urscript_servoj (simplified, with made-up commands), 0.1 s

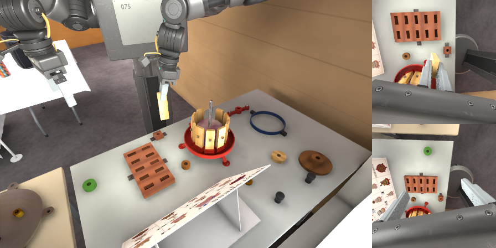R joints 135 36 -127 119 -67 27 -136, 460 -280 380, 0 0 -100, -84 -54 0, 110. L joints 106 11 -101 124 -62 3 -64, 394 9 279, 1 -25 -97, -100 -4 0, 11. Torso joints 786. Base. Camera 1011 -44 669, -74 16 -65, 24 97 -3
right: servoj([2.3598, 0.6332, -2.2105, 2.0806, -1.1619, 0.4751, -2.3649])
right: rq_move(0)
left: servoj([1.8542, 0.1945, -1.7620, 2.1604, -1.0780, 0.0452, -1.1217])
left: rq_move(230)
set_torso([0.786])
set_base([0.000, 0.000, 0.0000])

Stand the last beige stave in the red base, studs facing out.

right: servoj([2.3609, 0.6320, -2.2099, 2.0802, -1.1628, 0.4765, -2.3644])
left: servoj([1.8876, 0.3860, -1.7728, 2.2895, -1.0759, 0.1070, -1.2935])
left: rq_move(255)
